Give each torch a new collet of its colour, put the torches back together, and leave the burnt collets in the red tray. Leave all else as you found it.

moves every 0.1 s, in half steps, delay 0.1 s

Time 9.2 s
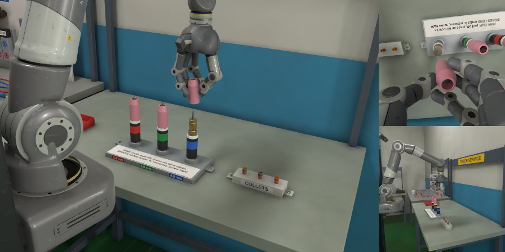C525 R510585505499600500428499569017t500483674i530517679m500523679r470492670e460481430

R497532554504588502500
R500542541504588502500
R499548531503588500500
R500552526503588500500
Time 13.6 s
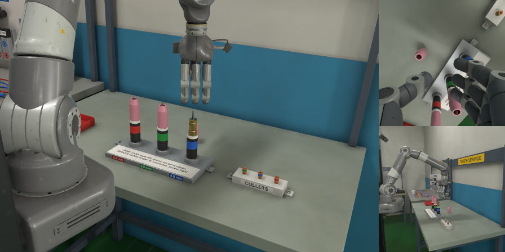C525 R508592512501600498483498401034t500470676i530528678m500528678r470528678e444485447

R497484436500600500500
R497496431500598500500
R498510446500580500500
R498520468500556500500e483500501
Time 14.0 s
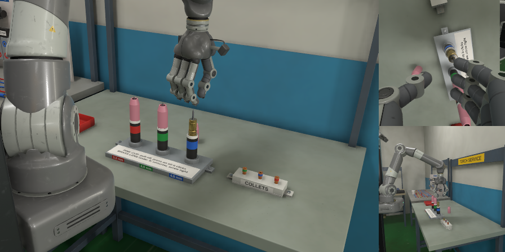C525 R508589500500600499426499433034t500470676i530528678m500528678r470528678e441482439

R499528480500544500500e464512531
R499530483500542500500e445526556
R498534488499544498500e437542578
R500540497499546498500e434558593
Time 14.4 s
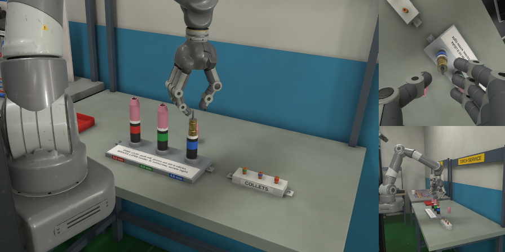C525 R507595494499600500404499471034t500470676i530528678m500528678r470528678e430487449

R501544502499544498500e439570597
R500544500500538500500e450574588
R502538499502528499500e464562567
R502520499502514499500e483534534
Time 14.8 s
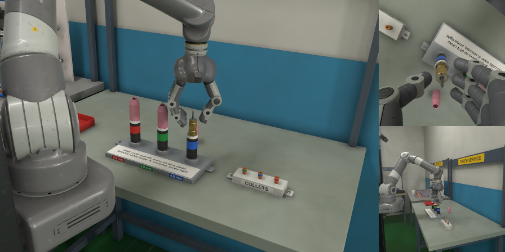C525 R507605494500600500400500502034t500470676i530528678m500528678r470528678e419502468

hold
hold
hold
Rt500504500i500495500m500495500r500495500e497506505
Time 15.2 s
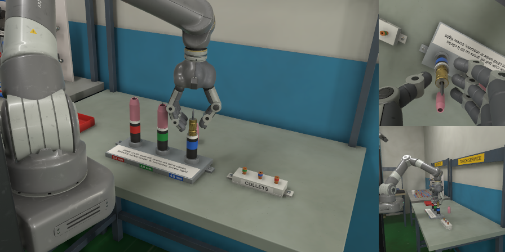C525 R507606493500600500400500506034t500470676i530528678m500528678r470528678e418503469

hold
R502500499500498500500t500504500i500495500m500495500r500495500e494514512
R503500500t500504500i500495500m500495500r500495500e492518516
Rt500504500i500495500m500495500r500495500e494516515
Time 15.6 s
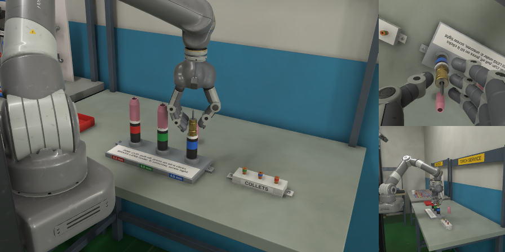C525 R508606493500600500400500505025t500474676i530523678m500523678r470523678e417506471

R503500500t500504500i500495500m500495500r500495500e494514512
R504500499500498500500t500504500i500495500m500500499r500495500e494516512
R504500499t500504500i500495500m500500499r500495500e496516514
R506500498t500504500i500495500r500495500e497514512
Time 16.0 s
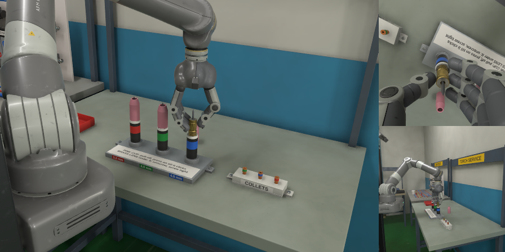C525 R508606494500600500400500504020t500479675i530517678m500522679r470517678e415509474

R506500498500496500500t500504500i500495500m500499500r500495500e497514512
R504500499500486500500t500504500i500495500m500499500r500495500e497512510
R501500502500468500500t500504500i500495500r500495500
R501500502500434500500t500499500i500495500r500495500
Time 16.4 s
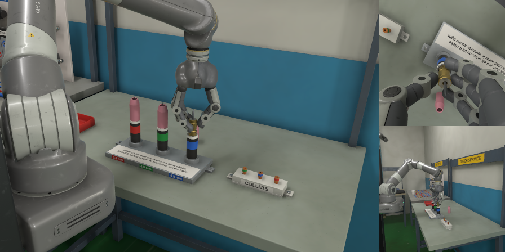C525 R509606494500600500400500496019t500483676i530511678m500525679r470511678e416510475

R500500503500404500500t500506498i500497499m500494498r500497499
R498500504500392500500t500519491i500492495m500486495r500492495
R497500505500388500500t500531483i500486492m500479492r500486492
R495498504500388500500t500532480i500486492m500477491r500486492
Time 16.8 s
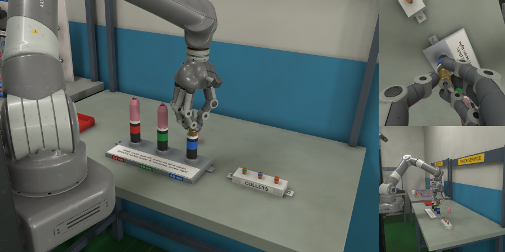C525 R509606494500600500421500439017t500485675i530506676m500525679r470506677e421501467

R493498501500390500500t500530483i500491496m500474491r500490496
R492498496502396499500t500528484m500472490r500496499
R492496493502402499500e542458441
R494498492500400500500m500470489e543464445
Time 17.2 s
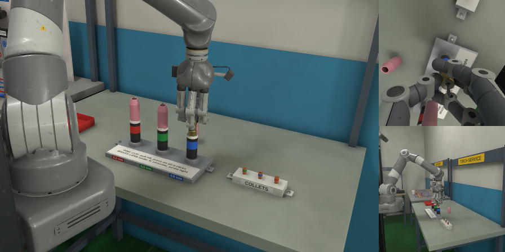C525 R507606496500600500502500400014t500489673i530493670m500527679r470492670e432489453

R495498491500396500500i500499500r500499500
R497498490500392500500
R500498490501388502500
R503498490501390502500
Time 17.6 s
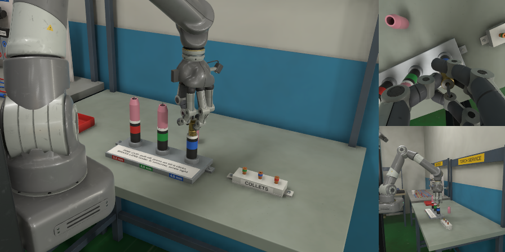C525 R506606495500600499574499433014t500490673i530492670m500527679r470491670e440484444

R503498490500392500500
R505498491500394500500
R507496492501396502500
R508498494501398502500
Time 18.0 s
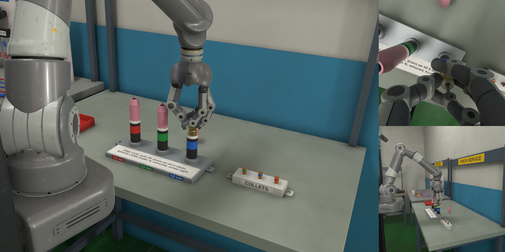C525 R505606493501600500600499509014t500489673i530492670m500527679r470491670e445481438

R510498497501400502500
R509496498500400500500
R510498500500398500500
R511498501498398501500e510502500
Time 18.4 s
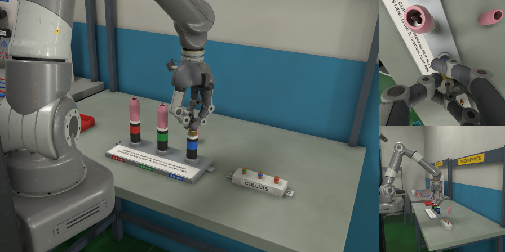C525 R506606492501600500564499576014t500489674i530492670m500527679r470491670e448481435

R511496504498400501500e508502501
R509498505500402500500e510500500
R508498507500402500500
R506498508498404501500
